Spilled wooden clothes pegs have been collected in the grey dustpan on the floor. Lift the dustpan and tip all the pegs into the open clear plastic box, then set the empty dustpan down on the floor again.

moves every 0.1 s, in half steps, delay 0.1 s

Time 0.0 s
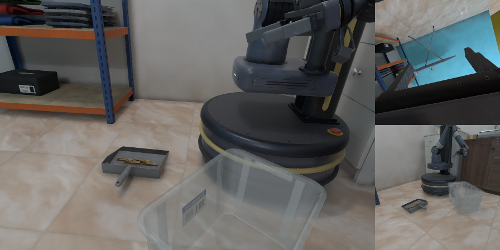C526 R535509370406534496501492400110e584418420

hold
R488512507504506495500
R468530517509516486500
R450548527513524478500
R439560536515528474500
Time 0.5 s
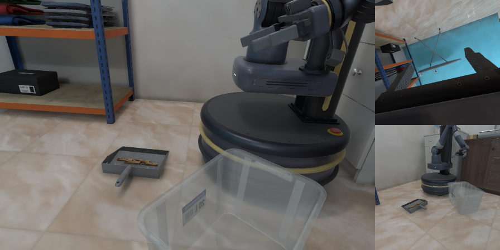C526 R530513373409541505493497400110e582419418

R434568542513532468500
R430572550512536463500
R429572556510536463500
R430574557506536461496
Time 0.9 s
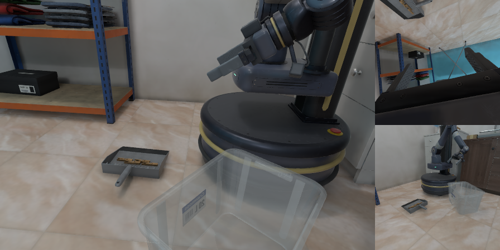C526 R516528382426559531470512405110e570423413

R432574559500534460500
R433574560497534460489
R434574562494536462500
R437572562490536463483
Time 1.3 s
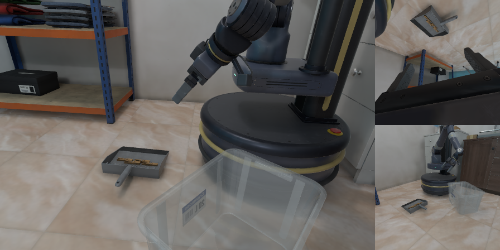C526 R502543394453575546453523415109e550429412

R438572564484536465500
R438572561482536469491
R437574560478536471500
R439574558474536475491
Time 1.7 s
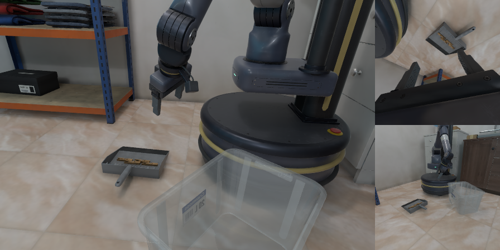C526 R487561409491589545436530429083e529438417

R440574557472536479500
R441574554471538482493
R443574550469538486500
R445572546468538491496
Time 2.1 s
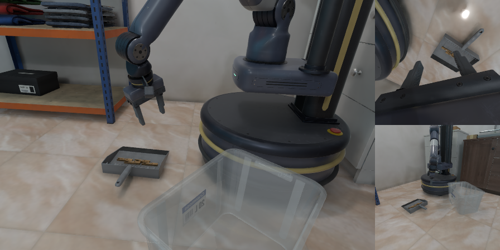C526 R474578421516596524423527443067e509449429

R446572541469538496500
R448572537469540498500
R450574533470540503500
R452572526472540506500
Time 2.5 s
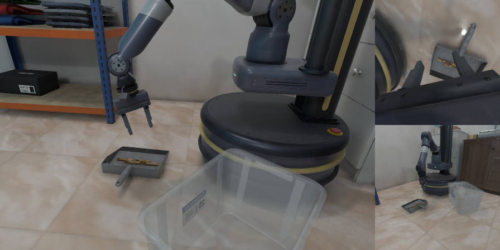C526 R464592429523597499411521460063e495464444

R456572521476540508500
R458570514478540511500
R462568509481540514500
R466564505485536514500
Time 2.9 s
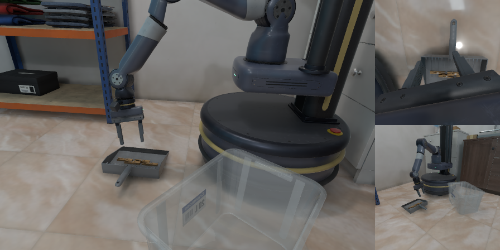C526 R453610434511596473401509489063e488478455

R473556500488532511500
R479546496490528510500
R486530495493518508500
R493512498498508504500
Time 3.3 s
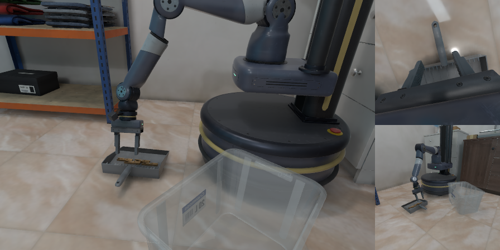C526 R448622434497593464401501512063e486489459

hold
hold
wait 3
R503496500
hold
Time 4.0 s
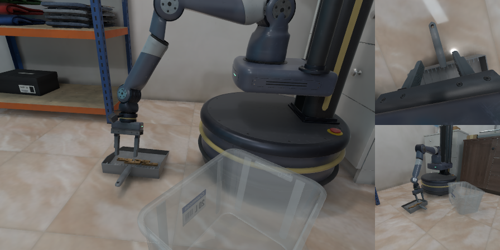C526 R447623434495593464401500513063e486491459

hold
R498502501
R497524500
R497550500
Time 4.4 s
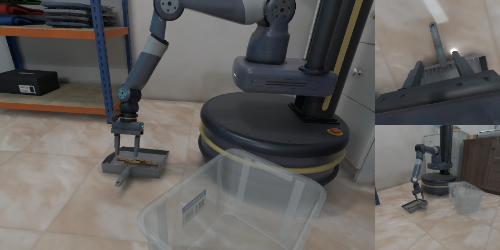C526 R447623434495593464401500513063e486491459

R498568497
R495570494498500501492
R498564491
R500554493500500500488
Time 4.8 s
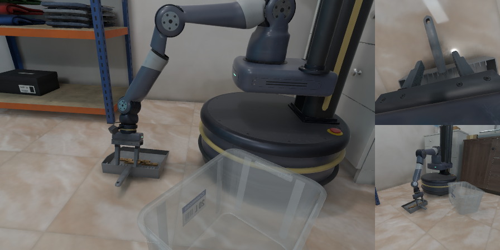C526 R446634433496593464401501513062e487505459

R498542494
R498530494
R500516497
hold
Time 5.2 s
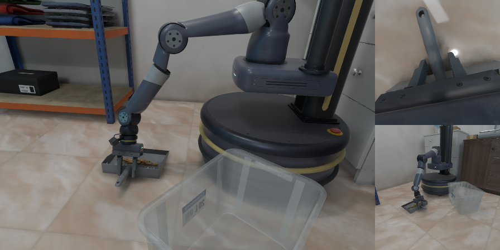C526 R446645432496593464401501513046e490517459

hold
R500498500501500502460
R500498500501500502460
R500498500500500500460
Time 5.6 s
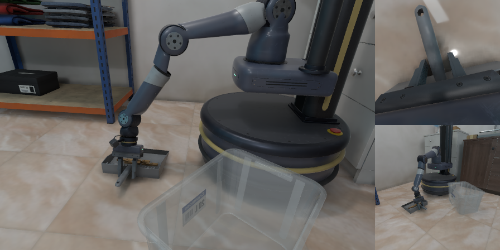C526 R446647432495593464401500513040e490518458

hold
R500498500
hold
R500496500
R500486500
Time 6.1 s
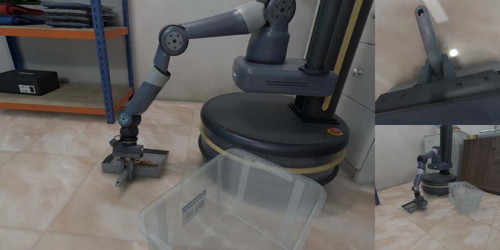C526 R446647432495593464401500513022e490518458

R500474500
R498464501503500500500
R498458501506500501500
R501458502
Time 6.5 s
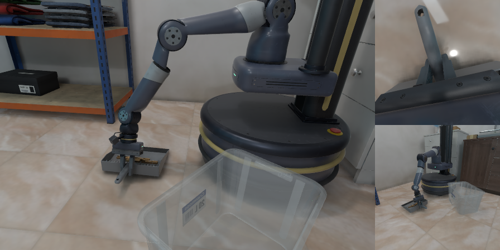C526 R446642432495593464401500513022e489513458

R501462502504500499500
R501476502
hold
R500496500
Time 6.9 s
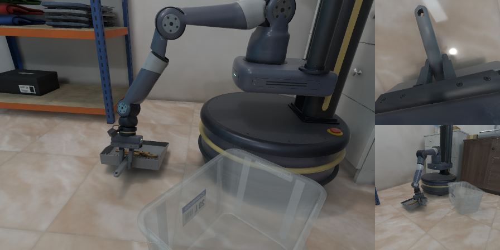C526 R446635432495594466401500514022e487505457

hold
hold
hold
R497476492504508499500
R491452482507518500500
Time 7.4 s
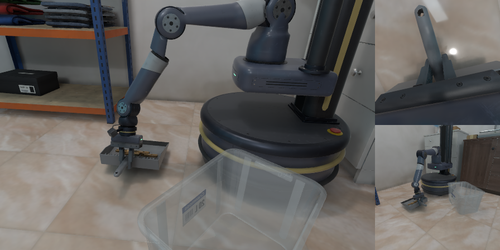C526 R446635431495594466401500514022e487505457

R483436468509524498500
R480432457510528497500
R479426446508534497500
R479424436506536498500
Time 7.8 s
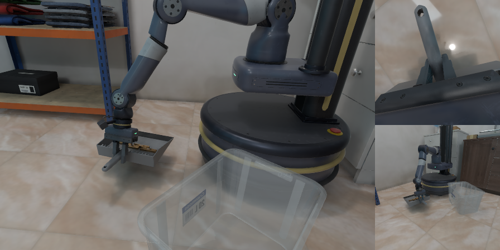C526 R442622423490596473406500534022e488493451

R481424432503536498500
R483424430502538499500
R488430434500538500500
R492434436501538502500
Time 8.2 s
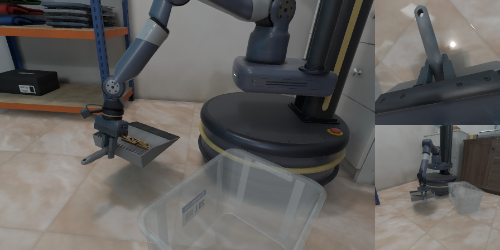C526 R438606408483596477419500559022e492480440

R494438439502536499500
R500440440502538499500
R505444444502538499500
R509446446502538499500
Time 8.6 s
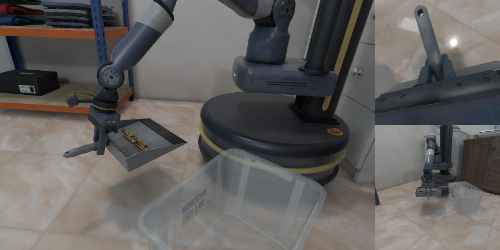C526 R437593395477596483439499579022e498472431

R514450449500538500500
R521454452502538499500
R526458455500538497500
R530462457500538497500
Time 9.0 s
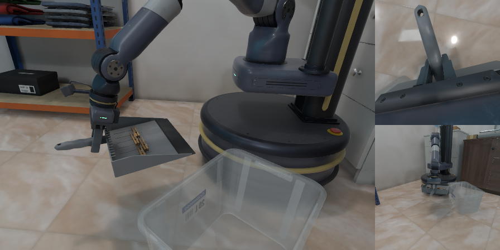C526 R440583384473596490463499593022e504466423

R538464461500538500500
R542468466500538500500
R549474468500538497500
R554478472502538499500
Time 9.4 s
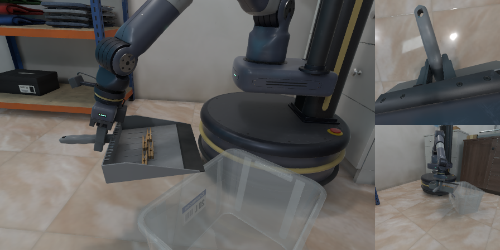C526 R448577375471596498492500600022e511461417

R558482477501536504500
R558486481500534507500
R559492486502532509500
R560496490503528510500
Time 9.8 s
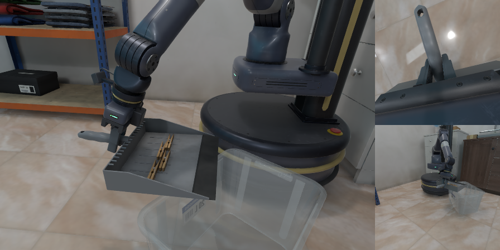C526 R460574370467594507518499598022e519457411

R555500494502524509500
R549502496501522504500
R532502499
R513498500499504498500
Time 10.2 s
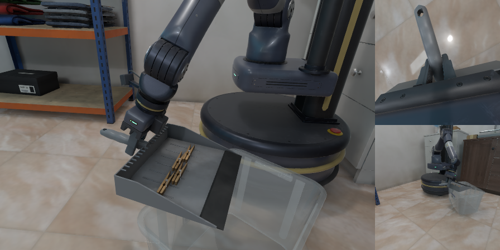C526 R471574369463592514535500594022e526456405

hold
hold
R506484501504502509500
R513468500508502521500
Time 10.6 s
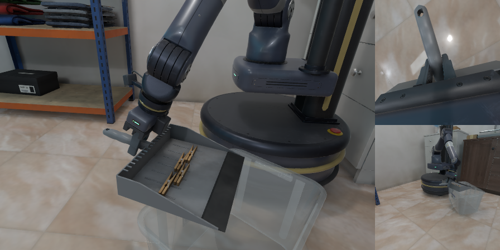C526 R472574369462592515536500593022e527456405

R522454499510502527500
R524448499512504529500
R529446496511504532500
R532448493511502532500
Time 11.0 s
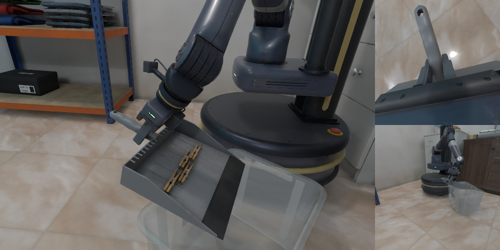C526 R476565368444580523538500593022e535452402

R537452492514502532500
R541456492514504532500
R544460489514504532500
R548464487514504532500
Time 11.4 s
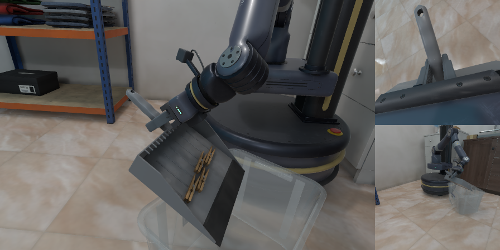C526 R484555367427560532540500592022e546452397

R551470484516504531500
R554474482514504529500
R553474480513502528500
R551474482513502528500
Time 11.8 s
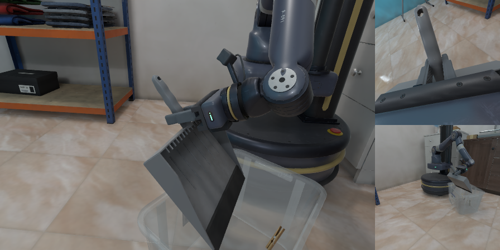C526 R495549363416538539542500591022e556458390

R545474484511504524500
R539476486510502520500
R523484490506500511500
hold
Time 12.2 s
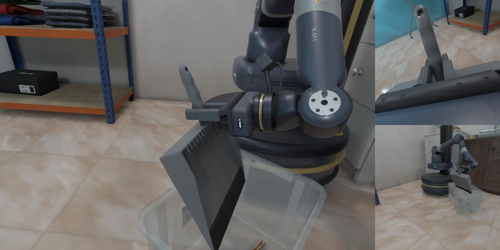C526 R504544359412520543543499590022e564465386

hold
R498498501498502501500
hold
R500498503500500500500
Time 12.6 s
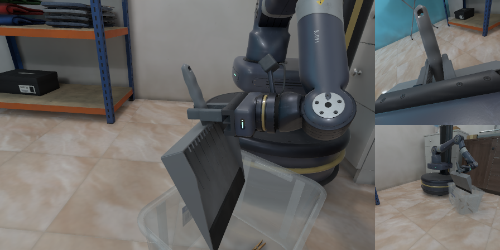C526 R504544359412519543544500590022e565466386

hold
hold
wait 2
R500500500
hold
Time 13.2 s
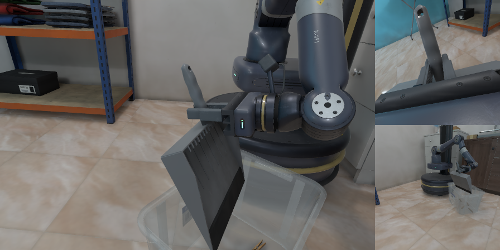C526 R504544359412518543544500590022e565466386

R498498501
R498498501
hold
hold
R483496520497500492500
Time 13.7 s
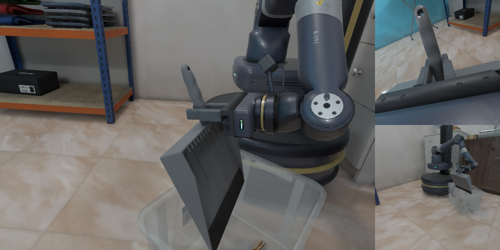C526 R504544359412518543544500590022e564466386

R462496543492500483500
R447496560488502477500
R439500566484502472500
R432504569484504469500
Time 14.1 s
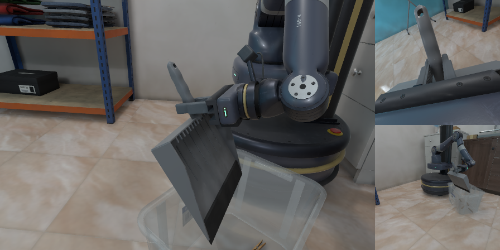C526 R497544367414530542544500590022e559457390

R430508570483506468500
R427516570482506466500
R428522567482506466500
R426530565482508469500
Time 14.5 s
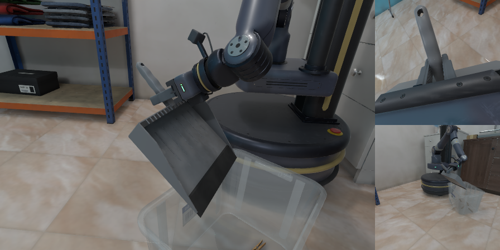C526 R482546382426554540547500588022e546444402

R428536567482508469500
R432546566483510470500
R437552562482510473500
R442560559482510473500
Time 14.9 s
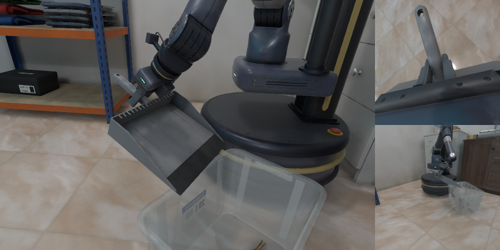C526 R467555396443574536553500585022e530441413

R446564558482508476500
R453572558483508478500
R460576557486508481500
R466582555487508482500
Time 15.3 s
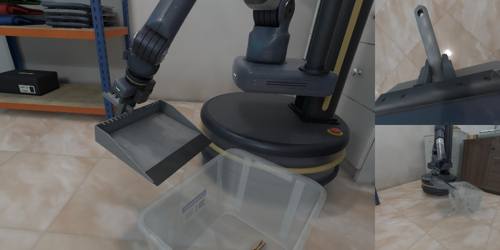C526 R455569409460587529559500581022e515447422

R472586553488508484500
R477586550490506490500
R480590547494506495500
R482592543499506498500
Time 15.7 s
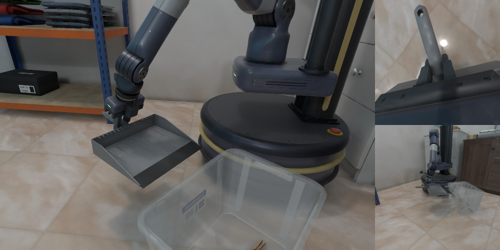C526 R448588420471593524563500577022e503461428

R486596541
R489598536499502498500
R493596530
R495598524
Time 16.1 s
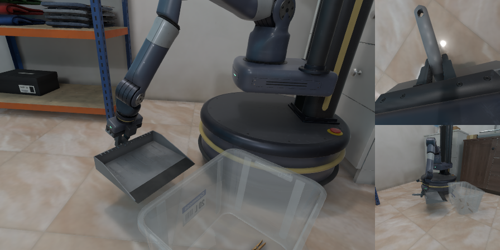C526 R444610429472593525566499575022e496480432

R497600520
R499594516
R500582510
R499566506
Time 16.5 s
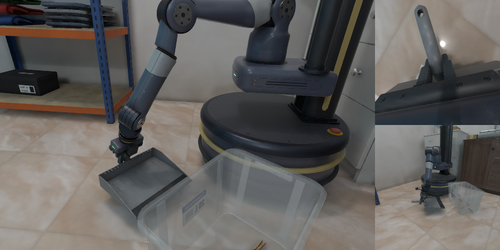C526 R444632434473593525566499575022e494501434

R500552503
R500538500
R502530499
R502514499
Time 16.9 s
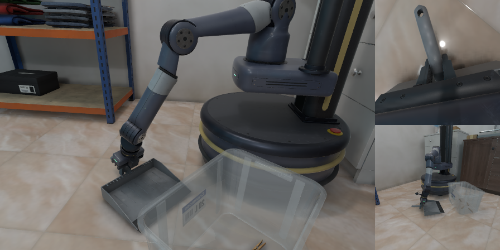C526 R443645435473593525566499575022e496515436

R501502502
hold
hold
R500496500500500500500
hold
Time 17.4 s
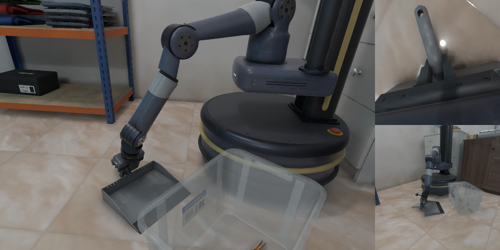C526 R443647435473593524566500575022e496517436

hold
hold
R500498500500500500522
hold
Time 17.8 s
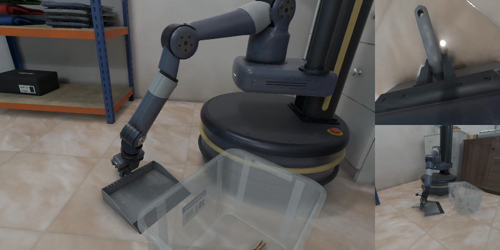C526 R443646435472593524566500575022e496517436

hold
hold
hold
hold
R503490498500500500528
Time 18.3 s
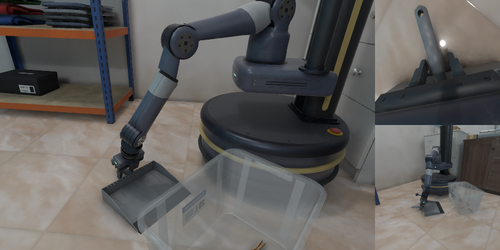C526 R443646435473593524566500575044e496517436

R510466493
R516440488500500500539
R519422486
R521418484500500500533
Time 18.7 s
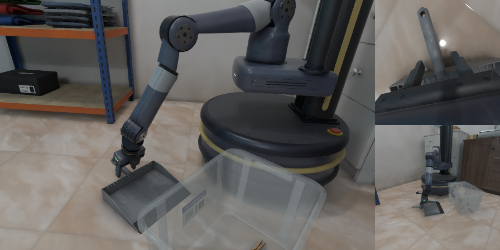C526 R445642434473593524566500575061e495508434

R521418482
R521424484500500500524
R516434488
R512448489
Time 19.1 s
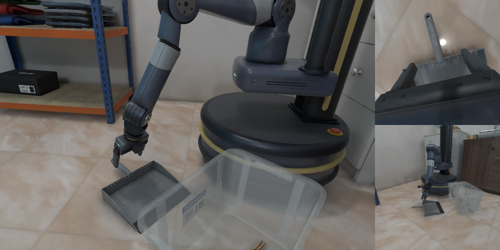C526 R450623430472593524566500575101e496490430

R506474495
hold
R501500502
hold
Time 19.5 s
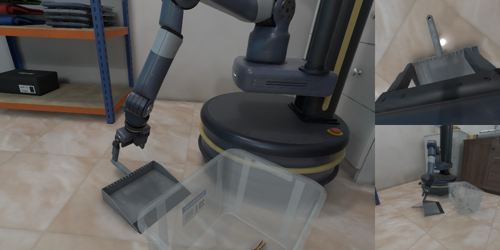C526 R451616428472593524566500575107e497483429

R500498500
hold
hold
hold
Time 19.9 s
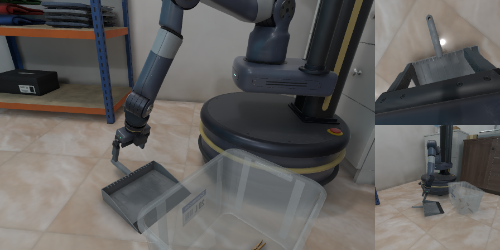C526 R451616428473593524566500575107e497483429

hold
hold
hold
hold
